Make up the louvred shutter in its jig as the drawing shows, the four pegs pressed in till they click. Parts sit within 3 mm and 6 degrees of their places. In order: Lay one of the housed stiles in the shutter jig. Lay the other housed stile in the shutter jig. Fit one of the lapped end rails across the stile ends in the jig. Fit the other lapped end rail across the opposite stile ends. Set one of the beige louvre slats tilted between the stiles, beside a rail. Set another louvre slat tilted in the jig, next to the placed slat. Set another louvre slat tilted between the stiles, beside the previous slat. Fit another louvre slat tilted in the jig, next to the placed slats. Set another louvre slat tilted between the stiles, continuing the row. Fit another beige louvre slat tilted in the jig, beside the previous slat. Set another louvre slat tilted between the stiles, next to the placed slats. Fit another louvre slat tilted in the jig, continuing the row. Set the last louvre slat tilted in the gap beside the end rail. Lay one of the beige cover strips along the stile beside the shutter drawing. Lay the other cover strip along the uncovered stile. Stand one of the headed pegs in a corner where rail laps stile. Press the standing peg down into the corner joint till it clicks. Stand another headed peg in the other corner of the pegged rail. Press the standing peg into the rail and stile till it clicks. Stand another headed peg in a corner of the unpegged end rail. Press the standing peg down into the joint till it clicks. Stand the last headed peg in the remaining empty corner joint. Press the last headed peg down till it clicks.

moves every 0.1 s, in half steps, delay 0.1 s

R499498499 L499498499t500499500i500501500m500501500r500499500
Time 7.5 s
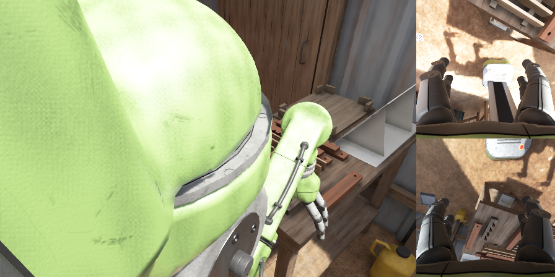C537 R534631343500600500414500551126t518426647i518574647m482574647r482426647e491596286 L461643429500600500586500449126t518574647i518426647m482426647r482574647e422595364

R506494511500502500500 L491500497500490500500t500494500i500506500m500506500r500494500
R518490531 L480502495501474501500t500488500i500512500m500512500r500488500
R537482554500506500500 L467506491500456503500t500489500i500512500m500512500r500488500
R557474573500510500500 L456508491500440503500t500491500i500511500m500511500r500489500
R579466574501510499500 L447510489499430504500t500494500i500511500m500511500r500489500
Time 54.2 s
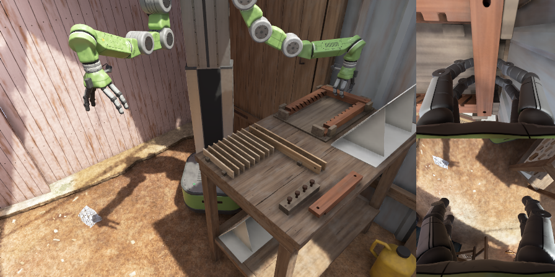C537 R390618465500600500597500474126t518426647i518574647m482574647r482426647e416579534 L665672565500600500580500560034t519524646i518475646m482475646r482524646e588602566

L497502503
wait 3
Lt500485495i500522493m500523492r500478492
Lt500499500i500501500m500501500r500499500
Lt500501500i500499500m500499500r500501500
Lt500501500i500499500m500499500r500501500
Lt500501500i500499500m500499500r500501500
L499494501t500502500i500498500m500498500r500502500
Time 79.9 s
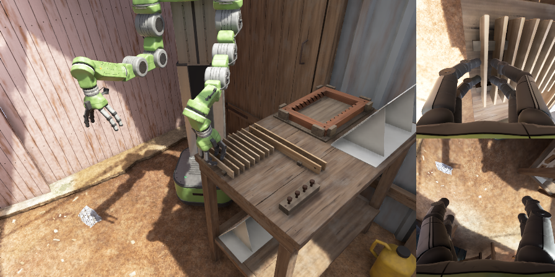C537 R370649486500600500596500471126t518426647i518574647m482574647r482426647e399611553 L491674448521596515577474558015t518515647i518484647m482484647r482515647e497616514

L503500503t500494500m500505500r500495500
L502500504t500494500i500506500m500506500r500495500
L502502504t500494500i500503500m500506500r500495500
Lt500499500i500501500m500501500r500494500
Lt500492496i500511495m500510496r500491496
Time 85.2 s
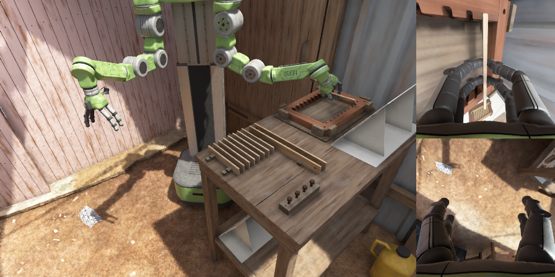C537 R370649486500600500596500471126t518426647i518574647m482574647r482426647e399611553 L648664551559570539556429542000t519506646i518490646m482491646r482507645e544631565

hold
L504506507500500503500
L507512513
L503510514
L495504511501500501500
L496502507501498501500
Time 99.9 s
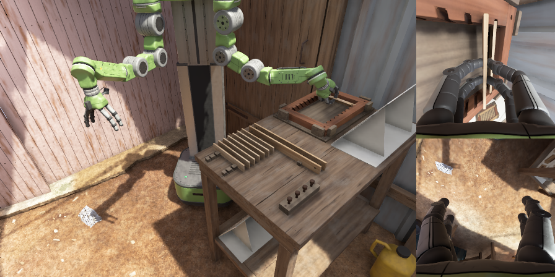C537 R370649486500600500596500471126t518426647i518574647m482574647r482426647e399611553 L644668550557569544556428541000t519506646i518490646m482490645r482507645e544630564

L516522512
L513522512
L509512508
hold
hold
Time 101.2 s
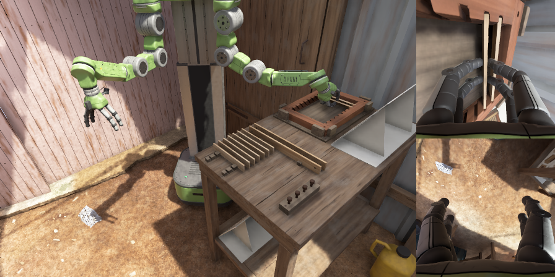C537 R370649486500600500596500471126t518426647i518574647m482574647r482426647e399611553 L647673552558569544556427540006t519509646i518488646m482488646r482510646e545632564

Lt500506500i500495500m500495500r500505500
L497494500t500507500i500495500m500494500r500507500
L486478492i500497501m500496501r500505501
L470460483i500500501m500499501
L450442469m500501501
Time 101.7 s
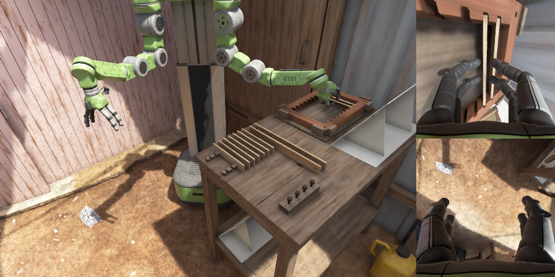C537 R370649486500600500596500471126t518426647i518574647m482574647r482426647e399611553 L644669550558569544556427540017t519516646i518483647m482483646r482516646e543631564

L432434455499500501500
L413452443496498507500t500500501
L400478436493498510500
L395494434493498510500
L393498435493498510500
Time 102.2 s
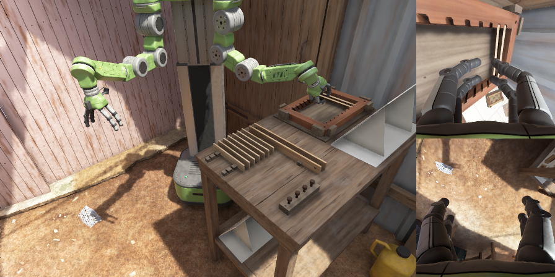C537 R370649486500600500596500471126t518426647i518574647m482574647r482426647e399611553 L621659534554573541559432543017t519516647i518484647m482484647r482516647e534628562

L393498435492498512500
L395498434492500512500
L393500432493500513500
L392500434493498513500
L392500434492498512500
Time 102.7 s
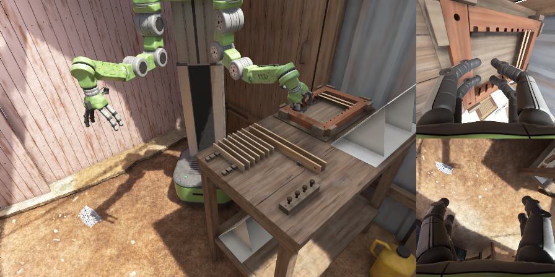C537 R370649486500600500596500471126t518426647i518574647m482574647r482426647e399611553 L593659516547580536565441548017t519516647i518484647m482484647r482516647e527624560

L392500434492498512500
L392498434492500512500
L392498434492500512500
L393498432490500513500
L392500434490498513500
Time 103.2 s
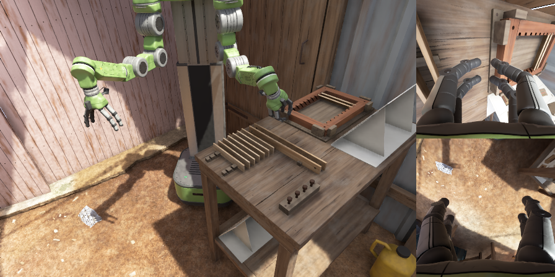C537 R370649486500600500596500471126t518426647i518574647m482574647r482426647e399611553 L564659497540587530570450552017t519516647i518484647m482484647r482516647e522619552

L392500434492500512500
Re499502499 L392500434492500512500e476470453
L392498434492500512500
L392496434490500513500
L392498434490500513500
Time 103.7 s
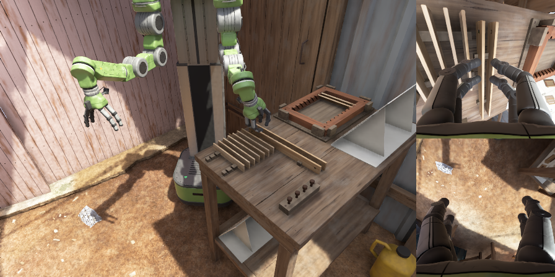C537 R370649486500600500596500471126t518426647i518574647m482574647r482426647e399611553 L536659479532592524573460555017t519516647i518484647m482484647r482516647e515613540

L392498434492500512500
L392498434492500512500
L393500435490500513500
L405514443490500510500
L422528454492500509500
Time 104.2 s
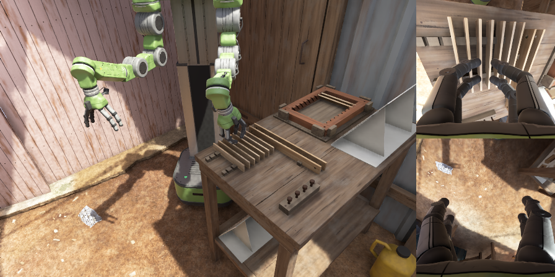C537 R370649486500600500596500471126t518426647i518574647m482574647r482426647e399611553 L508661461524595518576470557017t519516647i518484647m482484647r482516647e506613525

L454538473
L484538491496500504500
L499526501
hold
hold
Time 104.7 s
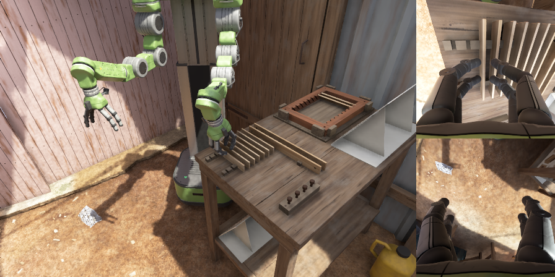C537 R370649486500600500596500471126t518426647i518574647m482574647r482426647e399611553 L502668457521596516577473558017t519516647i518484647m482484647r482516647e503619522

hold
hold
L503506500
L503514500
L503524500e500508500
L501528501497500500500e500510500
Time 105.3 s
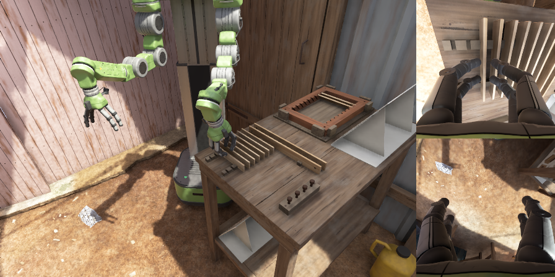C537 R370649486500600500596500471126t518426647i518574647m482574647r482426647e399611553 L502671456521596516577474558017t519516647i518484647m482484647r482516647e503621522

L501518501
hold
L500498503500500500500
hold
hold
L503500503t500496500i500504500m500503500r500497500
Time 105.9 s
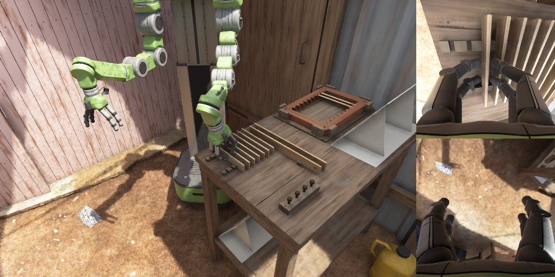C537 R370649486500600500596500471126t518426647i518574647m482574647r482426647e399611553 L502674456521597515577474558017t519516647i518484647m482484647r482516647e503622522

Lt500494500i500506500m500505500r500495500
L503500503t500494500m500505500r500495500
L502500504t500494500i500506500m500505500r500495500
L502502504t500494500i500506500m500505500r500495500
Lt500499499i500501499m500502500r500495500
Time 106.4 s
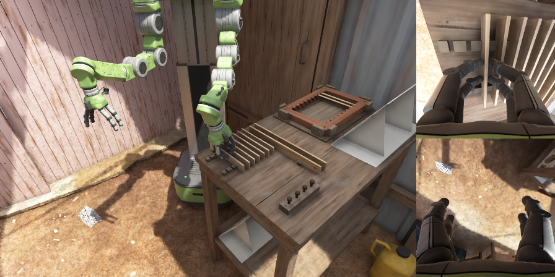C537 R370649486500600500596500471126t518426647i518574647m482574647r482426647e399611553 L502675456521597515577474558004t519510648i518489648m482489647r482511647e504622523

L503502503t500488494i500517492m500515493r500485493
Lt500478487i500532480m500530482r500471482
L503496503t500470481i500541470m500539472r500461471
L503488503
L503468503t500472482i500540471r500463473
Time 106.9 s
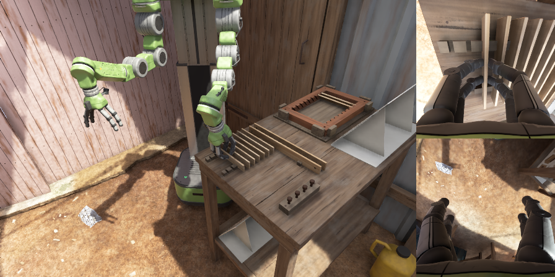C537 R370649485500600500596500471126t518426647i518574647m482574647r482426647e399611553 L502674456521597515577474558000t519507646i518491646m482491646r482508646e504622523

L504446507
L522426518501500499500
L545420531504500496500
L575446549505500491500
L598478562508500488500
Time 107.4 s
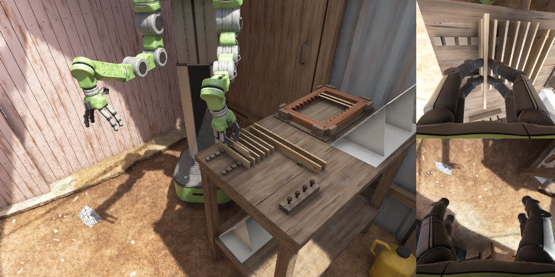C537 R370649486500600500596500471126t518426647i518574647m482574647r482426647e399611553 L511658462524596516576471558000t519507646i518491646m482491646r482507646e507612528

L608496569510500490500
L608500569510500490500
L610500570510500487500
L610500570510500487500
L608500569510500487500
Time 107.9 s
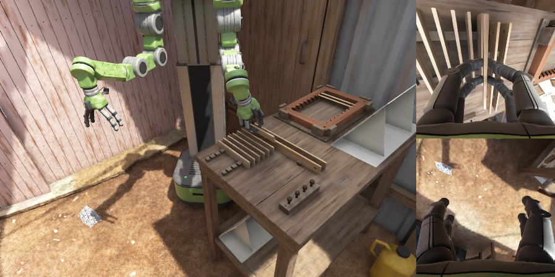C537 R370649486500600500596500471126t518426647i518574647m482574647r482426647e399611553 L540658481533592522573461555000t519507646i518491646m482491646r482507646e517613543

L608500569510500487500
L610498570510500487500
L610498570510500487500
L610500570510500487500
L608500569507500487500
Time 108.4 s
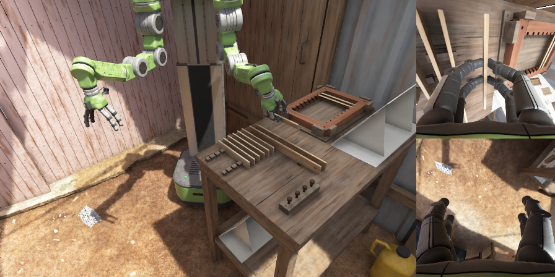C537 R370649486500600500596500471126t518426647i518574647m482574647r482426647e399611553 L569657499542586529569449552000t519507646i518491646m482491646r482507646e523617554

L610500570507500487500
L610498570508500488500
L608498569510500487500
L608500569508502486500
L608500569507502487500
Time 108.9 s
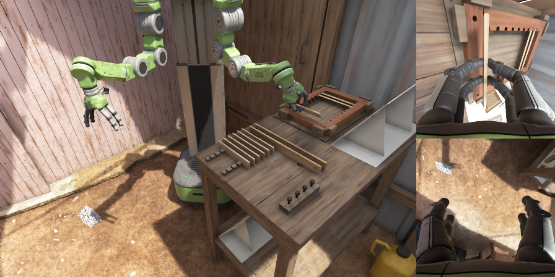C537 R370649486500600500596500471126t518426647i518574647m482574647r482426647e399611553 L598657517550580534564439548000t519507646i518491646m482491646r482507646e528623561

L608500572507500487500
L608498572507500487500e524510509
L607500568507502487500
L600512564505502489500
L584526557504500490500
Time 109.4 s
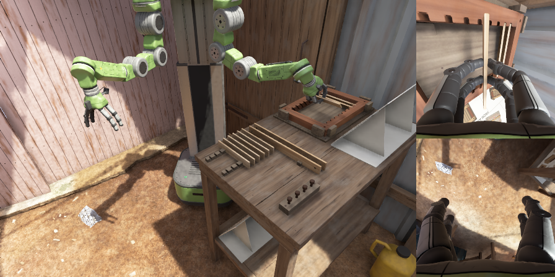C537 R370649486500600500596500471126t518426647i518574647m482574647r482426647e399611553 L626658536557572539558431544000t519507646i518491646m482491646r482507646e535627563

L559532542
L536530526
L516518512t500473483
hold
hold
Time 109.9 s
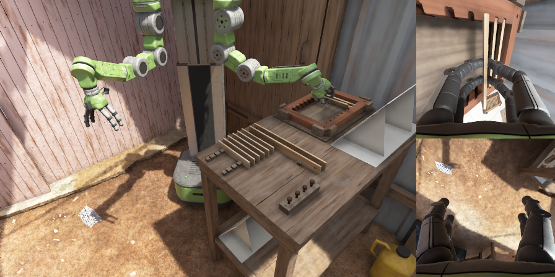C537 R370649486500600500596500471126t518426647i518574647m482574647r482426647e399611553 L635664542559571540556429543000t519507646i518491646m482491646r482507646e538629564

hold
hold
L504506507503502500500
L509512511
L505508513501500501500
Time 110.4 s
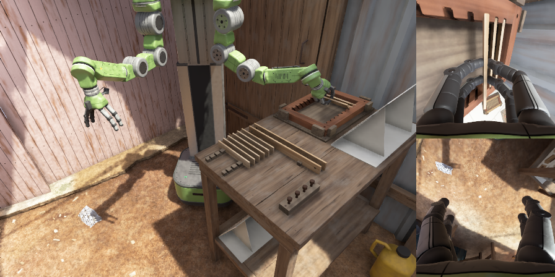C537 R370649486500600500596500471126t518426647i518574647m482574647r482426647e399611553 L636665543559570540556429542000t519507646i518491646m482491646r482507646e538630564

L498502511
L495502509501498501500
L499502504
L502504504503496503500
L503504506503496503500
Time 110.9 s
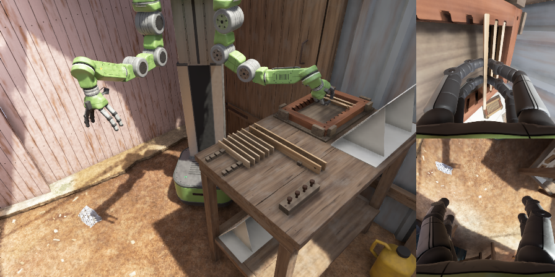C537 R370649486500600500596500471126t518426647i518574647m482574647r482426647e399611553 L636666544557570542557429542000t519507646i518491646m482491646r482507645e539630564

L507508507
L512512508
L514518511
L516520512
L515522514
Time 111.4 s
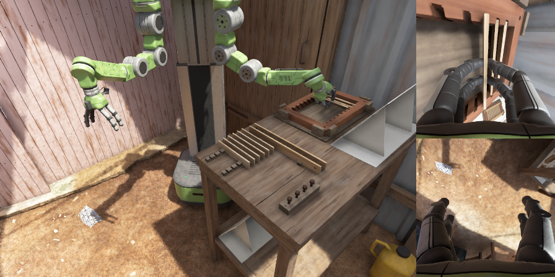C537 R370649486500600500596500471126t518426647i518574647m482574647r482426647e399611553 L639671546556570543557429542000t519507646i518491646m482491646r482507645e541630563

L513520512
L509512508
hold
hold
hold
Lt500486493i500523488m500522489r500480489
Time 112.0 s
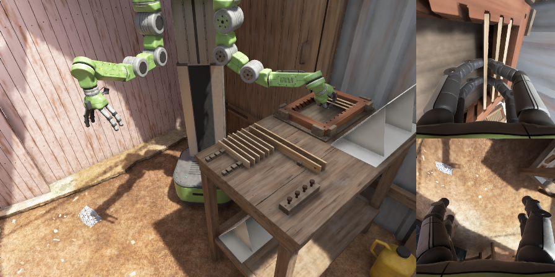C537 R370649486500600500596500471126t518426647i518574647m482574647r482426647e399611553 L641673547557570543557429542004t519509647i518489647m482489647r482509646e542631564

Lt500499500i500501500m500501500r500499500
Lt500501500i500499500m500499500r500501500
L499498501t500501500i500499500m500499500r500501500
Lt500502499i500499499m500499499r500501499
L499498501t500502499i500498499m500498499r500502499
Lt500506500i500495500m500495500r500505500
L497494500i500496500r500506501
L486480492m500497501r500504501
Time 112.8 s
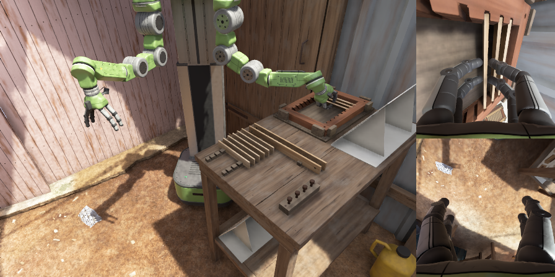C537 R370649486500600500596500471126t518426647i518574647m482574647r482426647e399611553 L641673547557570543557429542014t519515646i518485647m482485646r482514646e542631564

L470460483
L450442469
L432434455499500501500
L413452443496498507500
L402478438493498510500
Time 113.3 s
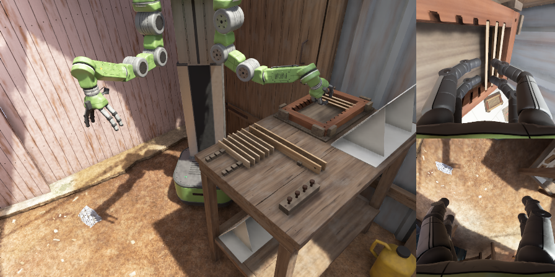C537 R370649486500600500596500471126t518426647i518574647m482574647r482426647e399611553 L626660537556572542558430543016t519516646i518484647m482484647r482516646e536628563

L396492435493498510500
L393496435492498512500r500501500
L393498435492500512500
L393500435493500513500
L392498434493498513500
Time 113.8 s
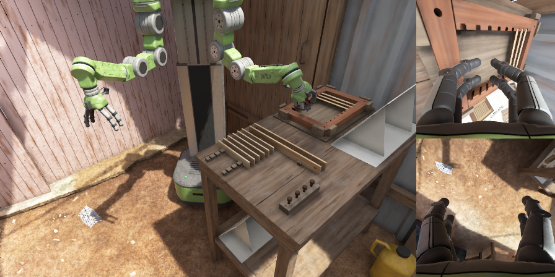C537 R370649486500600500596500471126t518426647i518574647m482574647r482426647e399611553 L598660519549579537564439547016t519516646i518484647m482484647r482516646e528625561

L392498434490498513500
L393498435490500513500
L393500435490500513500
L392500434492498512500
L392498434492498512500
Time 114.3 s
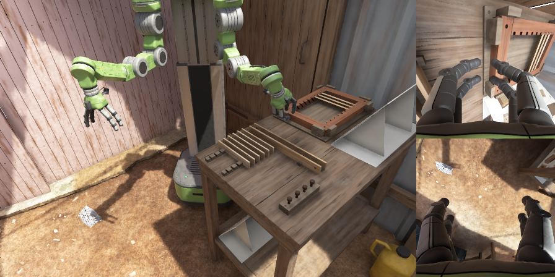C537 R370649486500600500596500471126t518426647i518574647m482574647r482426647e399611553 L570660501541586531569449552016t519516646i518484647m482484647r482516646e523620554

L392498437492500514500
Re499502499 L391498435490500513500e479472461
L392498434490500513500
L392496434490500513500
L392498437490500513500
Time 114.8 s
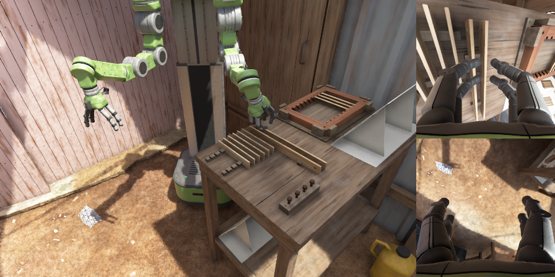C537 R370649486500600500596500471126t518426647i518574647m482574647r482426647e399611553 L541659482532592524573460555016t519516646i518484647m482484647r482516646e517614543

L393498435490500513500
L392498434490500513500
L393500435492500512500
L405512443490500510500
L422528454492500509500
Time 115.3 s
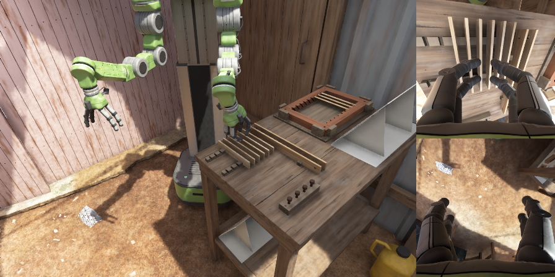C537 R370649486500600500596500471126t518426647i518574647m482574647r482426647e399611553 L513661465524595518576470558016t519516646i518484647m482484647r482516646e508614529

L455538474493500507500
L483538492
L499524501
hold
hold
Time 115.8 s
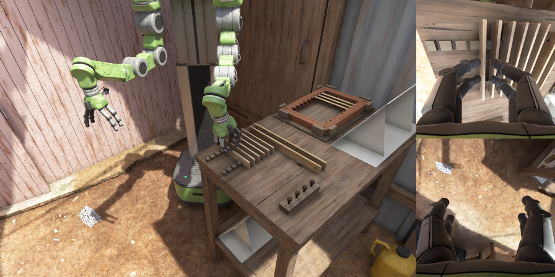C537 R370649486500600500596500471126t518426647i518574647m482574647r482426647e399611553 L507668461521597516577474558016t519516646i518484647m482484647r482516646e506621527

hold
hold
L503506500500502500500
L503514500
L504524501e498510496
L501530501e500510500
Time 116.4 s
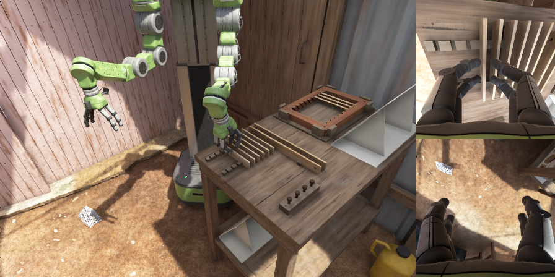C537 R370649486500600500596500471126t518426647i518574647m482574647r482426647e399611553 L508671461521597515578474558016t519516646i518484647m482484647r482516646e506622527

L500520503
hold
hold
hold
hold
L503500503
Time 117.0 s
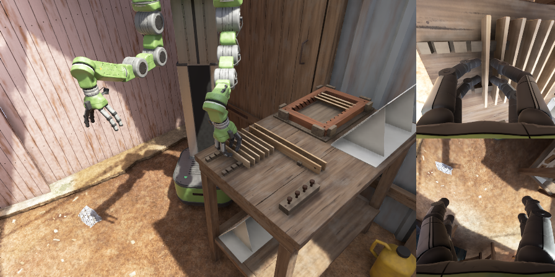C537 R370649486500600500596500471126t518426647i518574647m482574647r482426647e399611553 L508674461521597515577474558016t519516646i518484647m482484647r482516646e506623527

hold
L503498503
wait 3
L500500503t500496500i500505500m500505500r500495500
L503502503
Lt500496500i500505500m500505500r500495500
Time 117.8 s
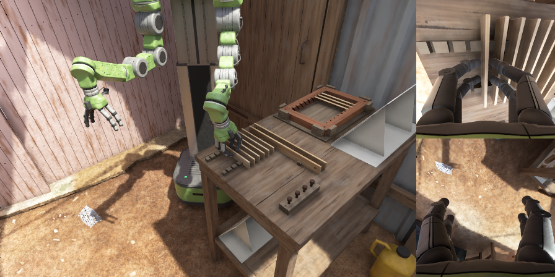C537 R370649486500600500596500471126t518426647i518574647m482574647r482426647e399611553 L508674461521597515578474558013t519514646i518486647m482486647r482515647e507623527

L503500503t500496500i500505500m500506500r500495500
L502502504t500496500i500505500m500505500r500495500
Lt500498500i500501500m500501500r500499500
Lt500490495i500516492m500516492r500484492
Lt500480489i500530482m500531481r500470482
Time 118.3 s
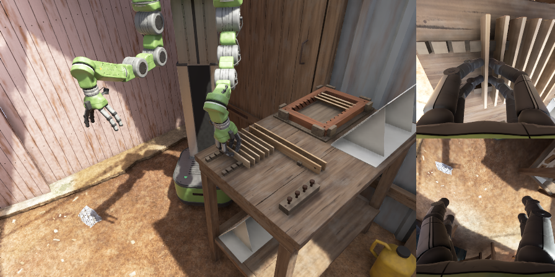C537 R370649486500600500596500471126t518426647i518574647m482574647r482426647e399611553 L508675461521597515578474558005t519510647i518489647m482490647r482511647e507624527

L503496503t500472482i500540471m500540470r500461471
L503488503t500474483i500538473m500539472r500462473
L503468503
L506444505501500499500t500475484m500538473r500463474
L524424515501500496500
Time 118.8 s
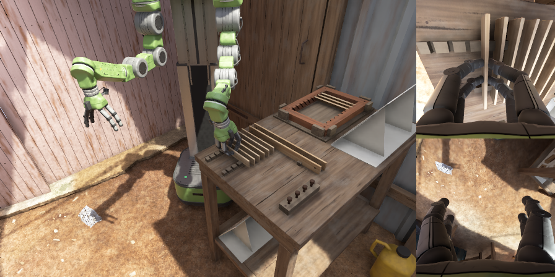C537 R370649486500600500596500471126t518426647i518574647m482574647r482426647e399611553 L508671461521597515578474558000t519507645i518491646m482492646r482508645e507620527

L545420528503500494500t500476485i500538473
L572444546505500491500
L595476559510500490500
L608496569511500488500
L611498569510500487500
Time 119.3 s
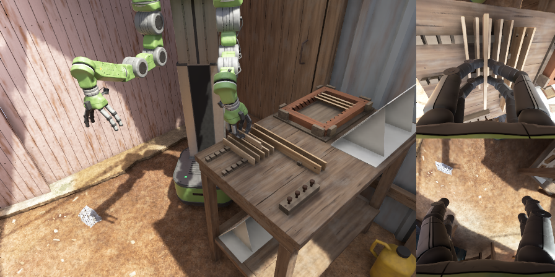C537 R370649486500600500596500471126t518426647i518574647m482574647r482426647e399611553 L525658472527594519576467556000t519507645i518491646m482492646r482508645e514612538

L610498568508500486500
L607496568508500486500
L608498569510500487500
L610498568510500487500e522504538
L610498568510500487500e519508535
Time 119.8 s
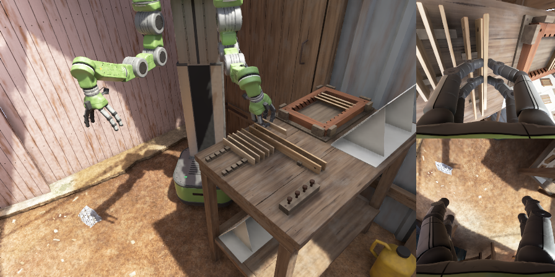C537 R370649486500600500596500471126t518426647i518574647m482574647r482426647e399611553 L554658490537589525572455553000t519507645i518491646m482492646r482508645e520615551

L608498569508500486500e519516532
Re500500497 L608498569508500486500e516522529
L610496568508500486500
L610496568508500486500
L610498568508500486500
